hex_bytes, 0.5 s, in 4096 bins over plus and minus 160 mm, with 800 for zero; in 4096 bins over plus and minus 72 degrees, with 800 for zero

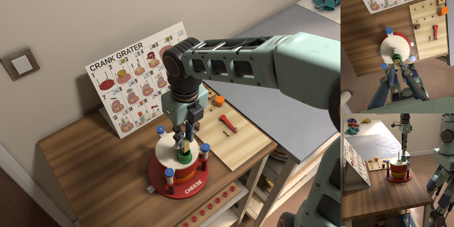R 8 643 446, -1 100 1, 80 0 60, 19. Base. Camera 889, -4 77 64, 100 5 0

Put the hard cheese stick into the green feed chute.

7F97FB8DB7FF800819E13800800800
